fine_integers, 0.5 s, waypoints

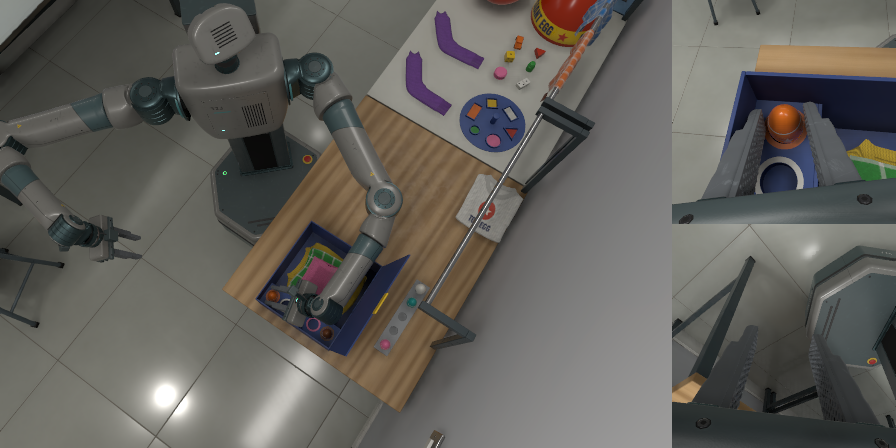R 420 -408 113, 0 34 -94, -100 1 0, 51. L 648 -4 91, -37 -61 -71, -86 52 0, 38. Base. Camera 907 132 1586, -29 7 -95, 18 98 1
41953,-40817,11311,-20209,20390,3602,5091,64773,-421,9102,11865,-20974,4906,3849,0,0,0

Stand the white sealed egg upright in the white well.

41957,-40818,11312,-20231,20369,3586,5091,64875,755,14192,12264,-20801,5055,3849,-4,14,0
